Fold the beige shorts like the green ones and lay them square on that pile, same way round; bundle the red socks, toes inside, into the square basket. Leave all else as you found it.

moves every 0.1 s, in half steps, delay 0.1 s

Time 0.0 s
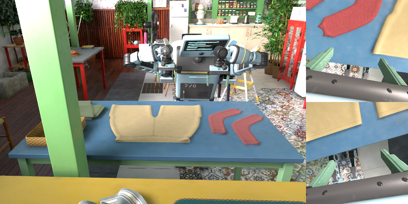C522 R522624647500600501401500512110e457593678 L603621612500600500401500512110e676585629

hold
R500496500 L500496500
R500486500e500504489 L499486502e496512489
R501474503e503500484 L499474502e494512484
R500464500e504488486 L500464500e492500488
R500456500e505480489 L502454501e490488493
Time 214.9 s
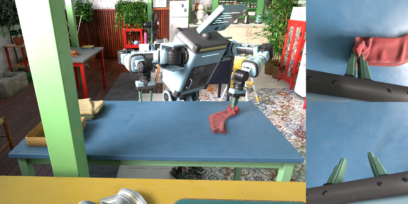C522 R486635583500600500404500472052e451580651 L630656600487599494411486457005e692575650

L487486494505500489500
L487490494504500491500
L488492493506500492500
L487492494507500490500
L487492494505500489500
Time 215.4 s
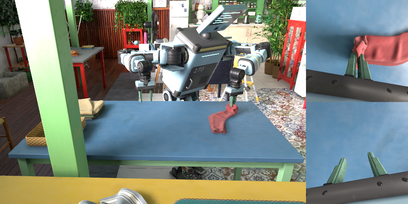C522 R486635583500600500404500472052e451580651 L626652598497600499410497456005e683571644

L487494494504500491500
L490494493504500491500
L490494493504500491500
L489496495505500489500
L489498495504500491500
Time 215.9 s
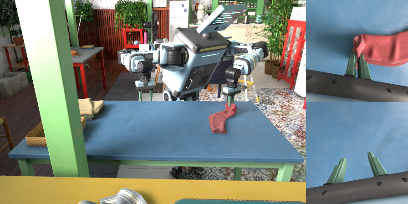C522 R486635583500600500404500472052e451580651 L623650596507600503410507456005e675570639

L491498496503500493500
L494500498502500494500
L496500498
hold
hold
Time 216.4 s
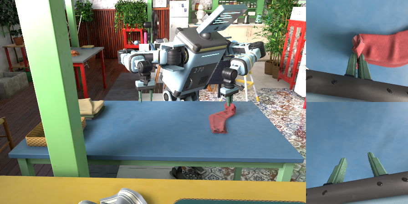C522 R486635583500600500404500472052e451580651 L621650596512599506411513456005e672570638

hold
L502500501 B500499499
L510500502501498498500 B499498497
L517500505 B498496495
L523500508500496500500 B497494492
L530500511500494500500 B497493489
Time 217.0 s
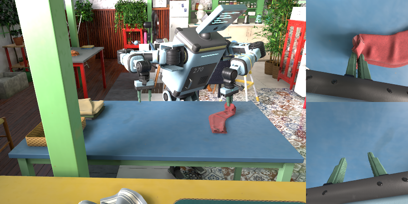C522 R484635584500600500404500473052e449580652 L622650596512599506411514457005e672569637

L536500511500494500500 B496491486
L545500513500494500500 B495490484
L549500517502494501500 B494488482
L552500520503492499500e540488524 B494487481
L555500519501492498500 B494487480
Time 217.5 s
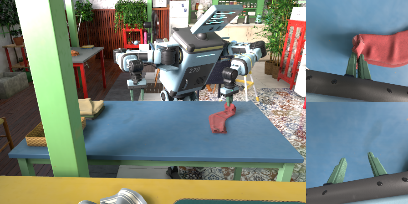C522 R471635589500600500402500479052e442580658 L621650596511599506411513456005e673569636

L557500520500492500500 B494486479
L561498520500492500500 B493486479
L558502521501492498500 B493486479
L557500520501492498500 B493486479
L556500518500492500500 B494487479
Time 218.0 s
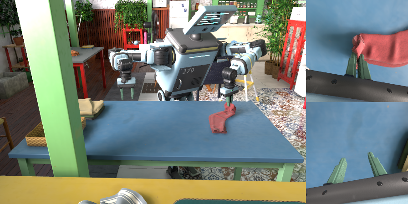C522 R455635597500600500401500487052e431580668 L621650596512599506411514457005e672566635

L554500517500492500500e540490533 B494488481
L549500517500492500500e532492527 B495488483
L542500514500494500500e530494526 B495489485
L535502511503494499500 B496491487
L529500508 B497493489
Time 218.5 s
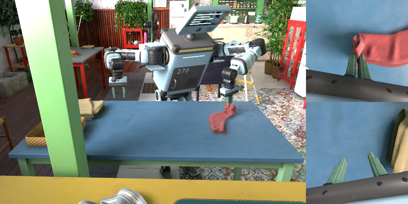C522 R441635604500600499400500494052e421580679 L621650596512599506411514456005e671564635

L525504509500498500500 B498495492
L515498505 B498497495
L506500502500498500500 B499499497
L502500501
L506500502500498500500 B501500497
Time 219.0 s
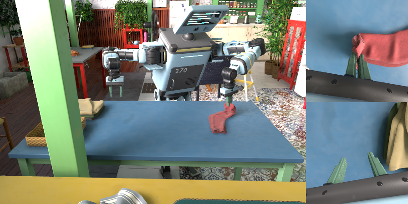C522 R438635607500600500400500496052e420580681 L621650596512599506411514457005e671565635

L508500508 B502500495
L507500514500496500500 B503500492
L511500516 B504500490
L514500519500494500500 B504500487
L516500524500494500500 B505500485
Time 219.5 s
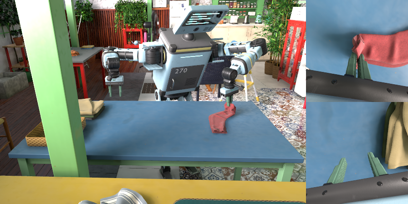C522 R436635609500600500400500499052e420580684 L621650596512599506411513456005e673564633

L517500527500494500500 B505500483
L519500528500492500500 B506500482
L521500531501492498500 B506501481
L521500533501492498500e522494520 B507501479
L522500534502490501500e523494523 B507500478
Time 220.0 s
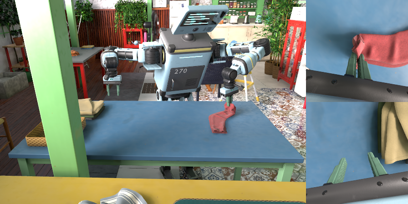C522 R432635614500600500400500506052e421580689 L621650596512599506411514456005e675564628

L523500536502490501500e528494532 B508500477
L523498536500492500500e527498529 B508500477
L523500536500490500500e527496529 B508501477
L523500536500490500500 B507501477
L523500536501492498500 B507500477
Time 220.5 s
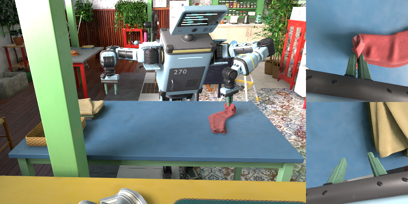C522 R427635621500600500401500515052e423580698 L621650596511599506411513456005e679563620

L523500536501492498500 B507500478
L521500533500490500500 B507500479
L521500531500492500500 B507501480
L520500530500492500500 B506501481
L519500528500492500500 B506500482
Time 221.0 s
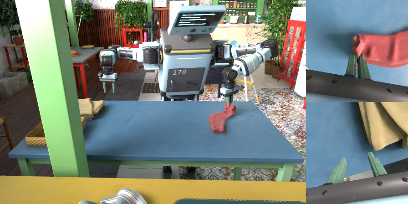C522 R424635627500600500403500522052e425580704 L622650596512599506411513456005e681563614

L516500524500494500500 B505500484
L511500520501496498500 B505500486
L512500518501496498500 B504500489
L511500516500496500500 B503500491
L507500509 B502501494
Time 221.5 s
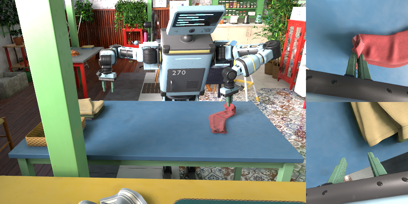C522 R421635632500600500404500527052e427580708 L621650595512599506411514456005e683564610

L504500506500498500500 B501501496
L503500503
hold
hold
hold
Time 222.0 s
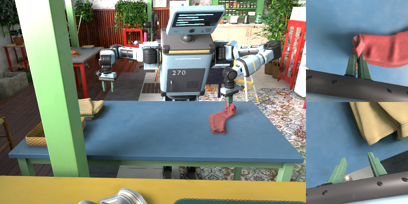C522 R421635633500600500404500528052e428580710 L622650596512599506411513456005e684565609

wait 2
L498500499501500498500e500512496
L496500498502500496500e495516491
L495500496502500494500e489510484
L493502495503500493500
L491500496504500491500
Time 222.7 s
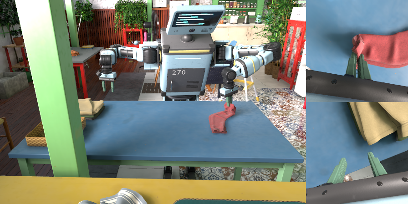C522 R421635633500600500404500528052e428580709 L621650595515599507411516456005e683567607

L489502495506500492500
L489502495506500492500
L491502496505500489500
L492502494505500489500
L490504493504500491500
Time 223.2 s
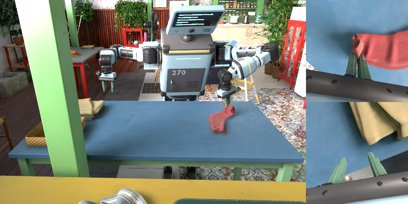C522 R421635633499600500404500528052e428580709 L618651594523597511413526457005e675566600

L491504496504500491500
L491504496505500489500
L491504496507500490500
L491504496506500492500
L491504496504500491500
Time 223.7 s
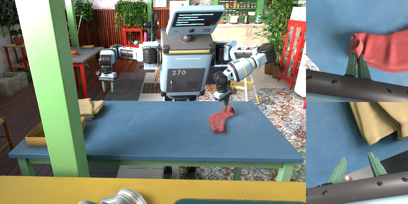C522 R421635633499600500404500528052e428580709 L615652592533593517417537459005e665567592

L493504497505500489500
L493506497505500489500
L491508496504500491500
L492508494504500491500
L493508497507500490500
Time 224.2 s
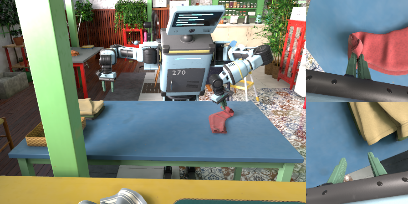C522 R421635633499600500404500528052e428580709 L613653591541589520420546461005e657568587

L493508497507500490500
L493508497505500489500
L493508497504500491500
L493508497504500491500
L493510497505500489500
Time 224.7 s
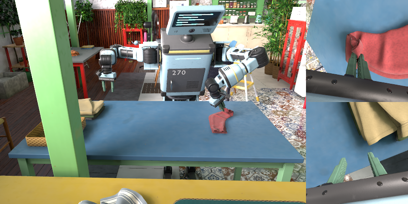C522 R421635633499600500404500528052e428580709 L611655590549583525425555463005e649571583

L493510497505500489500
L494510498504500491500
L496508498503500493500
L496506498502500494500
L499504497502500496500
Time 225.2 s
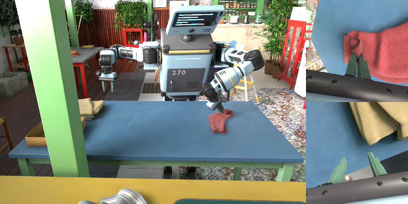C522 R421635633499600500404500528052e428580709 L610658590556578528430563465005e643574581

L501504498
L500502500501500498500
hold
hold
L487494494502500501520
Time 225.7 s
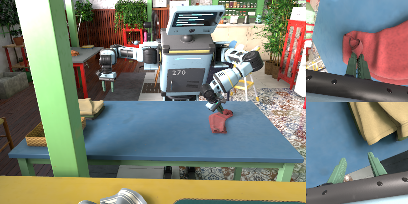C522 R421635633500600500404500528052e428580710 L609658589558577528431564466005e642575581

L476490490e478492495
L471488487
L471488485
L477486488498502504500
L482484490496502509500
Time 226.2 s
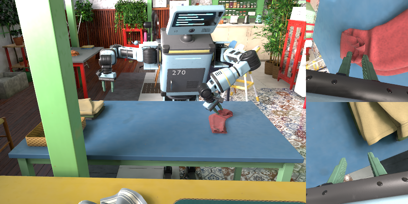C522 R421635633500600500404500528052e428580710 L604656587557577529431564466025e637574580

L490484493495500511500
L493484495493500510500
L496490498
L498496499499500502500
hold
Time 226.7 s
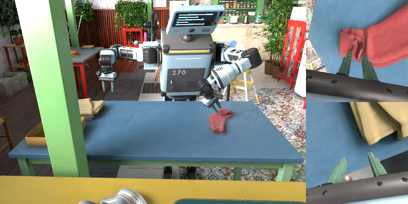C522 R421635633500600500404500528052e428580710 L601652585552582525426557465025e640570580

hold
hold
L502496501499500502530
L502490501498498506500
L504482502495498511500
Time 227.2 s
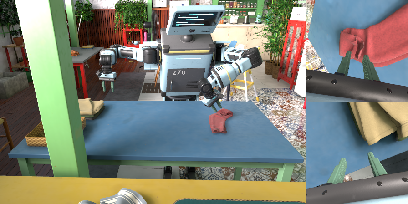C522 R421635633500600500404500528052e428580709 L601651585550583525425556464043e641570581

L507478505493500517500
L509476504490500518500
L511478505489498519500
L511486505489498519500
L513494506489500519500
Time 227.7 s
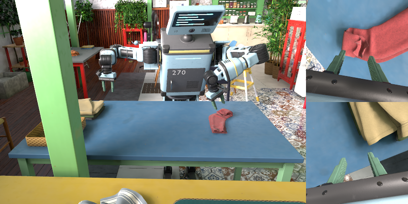C522 R421635633500600500404500528052e428580710 L603646586536591518418541459055e652565585

L514498508491500520500
L516498509491500520500e557496534
L518500508489500519500e558496536
L520500509489500519500
L521500511491500520500
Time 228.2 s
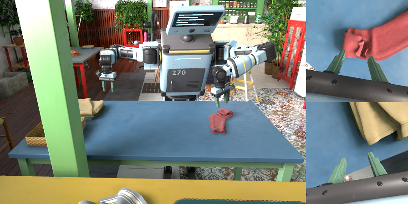C522 R421635633500600500404500528052e428580710 L607645589518598509412520456055e667564594

L521500511491500520500
L523500512489500519500
L526500511489500519500
L526500511489500519500
L523500512493500517500
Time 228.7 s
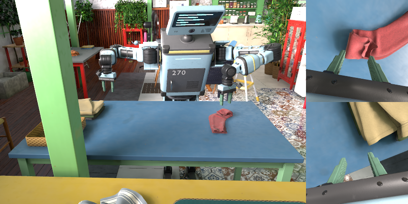C522 R421635633500600500404500528052e428580710 L614645592497600498410497456055e687569613

L518498510494500513500
L511500505497500507500
hold
L502500501500500500500
hold
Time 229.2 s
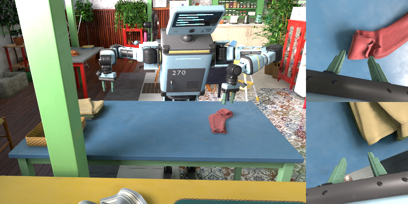C522 R421635633500600500404500528052e428580710 L617645593491599496411490456055e692571621

hold
L502520496499504502489
L503540493499510502500
L502548494499510502500e499514493
L502546496499510502500
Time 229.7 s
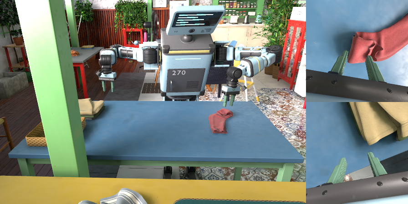C522 R421635633499600500404500528052e428580709 L617652592489599496409489460044e692574620

L499546497
L496542498
L497526501
hold
L500500500
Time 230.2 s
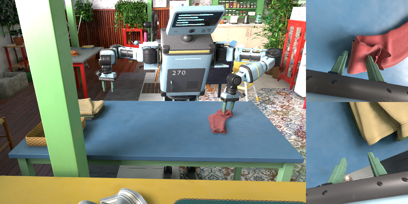C522 R421635633500600500404500528052e428580709 L617661592489599496408488463044e691578618

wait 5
L500502500
L500504500
L500506500
L500506500
L498504499
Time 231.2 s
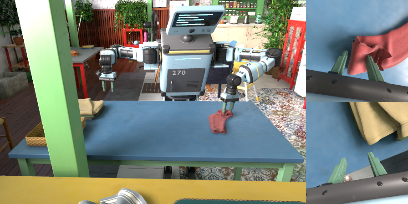C522 R421635633500600500404500528052e428580710 L617661592489599496408488463044e691578617

L498504499
L500504500
L500504500
L500504500
hold
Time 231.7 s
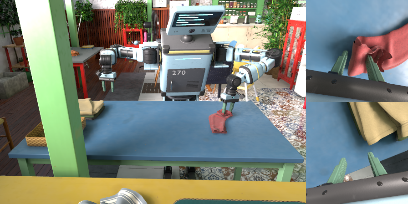C522 R421635633500600500404500528052e428580710 L617662592489599496408488463044e691578617

hold
L498504499
hold
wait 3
L498502499499500502489
L496502498498500504500
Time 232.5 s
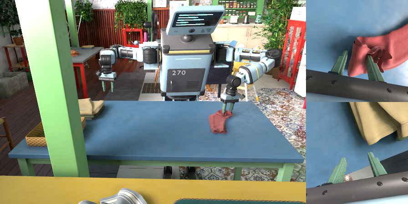C522 R421635633500600500404500528052e428580709 L617663592489599496408488463044e691579617

L494504498498500506500
L494504498498500506500
L494502498
L496502498499500502500
hold
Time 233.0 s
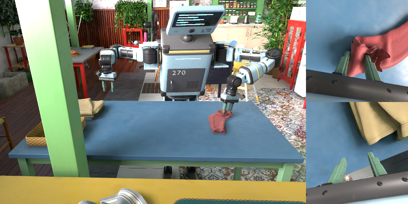C522 R421635633500600500404500528052e428580710 L615663591485599494408484463033e691579618

hold
hold
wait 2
L497504501499500502490
L496504500498500506500
L494504498497500507500
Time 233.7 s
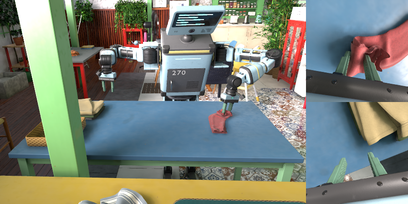C522 R421635633500600500404500528052e428580710 L615663591484598493409483464031e692580618

L496504498496500509497
L496504498499500508500
hold
hold
L498504499499500502490
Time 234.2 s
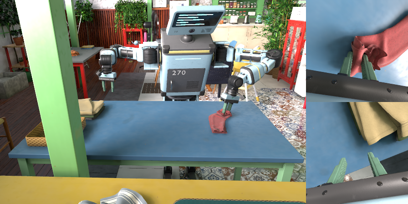C522 R421635633500600500404500528052e428580710 L614663591477597491410476464021e693580621

L496504498497500507490
L497506501494500513493
L496506500493498517493
L496506500495498515500
L498504499498500510500
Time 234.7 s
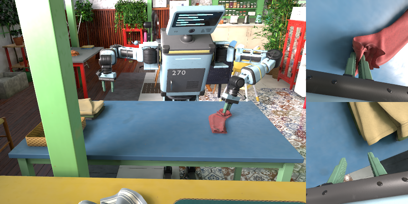C522 R421635633500600500404500528052e428580710 L613662590469594487412466465008e696582626

hold
hold
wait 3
L500502500503500499500
L498500499503498497500
L496498498505498498500
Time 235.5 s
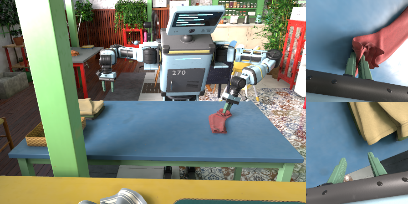C522 R421635633500600500404500528052e428580710 L613662590465593486414462465008e697582629

L496494498506498496500
L499492497508496497500
L497488497508494497500
L498488495508494497500
L495488496510494498500
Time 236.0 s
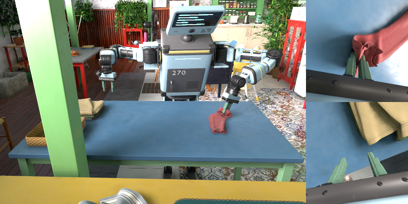C522 R421635633499600500404500528052e428580710 L612660589469595491414468460008e695580624

L497490497510492498500
L496490494510492498500
L498490495511492496500
L497490497511492496500
L495490496508492497500
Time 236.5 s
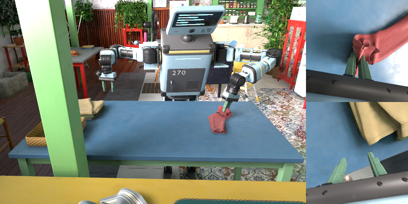C522 R421635633499600500404500528052e428580710 L611657588471596497416474452008e693579621

L496490494508492497500
L496490494510494498500
L496490494510494498500
L496490494509492495500
L496492494509492495500
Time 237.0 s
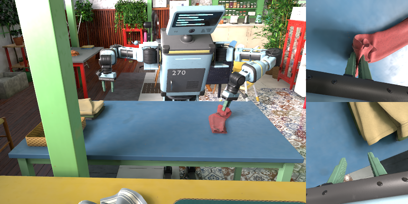C522 R421635633499600500404500528052e428580709 L610654587474597504420481443008e690577616

L494492493510492498500
L494492493510492498500
L494490493509492495500
L495492491509492495500
L493492491510492498500e487488484
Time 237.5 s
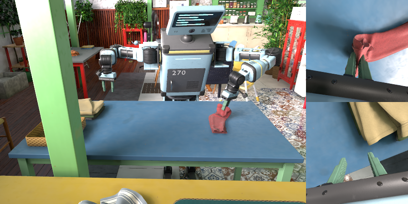C522 R421635633499600500404500528052e428580710 L609652585478597511424489436008e687575611

L495494491510492498500
L494496493509494495500
L494496493509492495500
L493494491509492495500
L493496491509492495500
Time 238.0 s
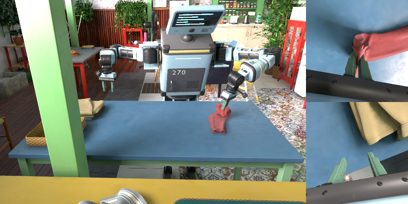C522 R421635633500600500404500528052e428580709 L607650582480596518428498430007e683573607

L495498491509494495500
L495496491509494495500
L493496491509492495500
L493496491509492495500
L493498491508492497500
